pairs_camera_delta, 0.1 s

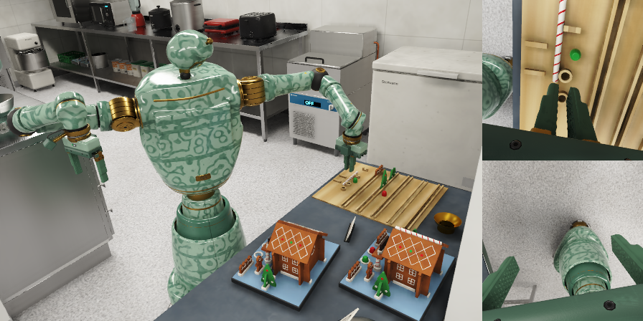R -451 39 1189, 9 88 47, -84 -19 51, 110. L 423 28 1550, 7 84 53, 67 35 -65, 12. Base. Camera 871, -9 -88 -47

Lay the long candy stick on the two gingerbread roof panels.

R: position x=+0 y=+0 z=+0 | L: position x=+5 y=+7 z=+28 rotation rx=-4.2 ry=-4.2 rz=-3.2 | base forward=+0 left=+0 turn_left=+0.0
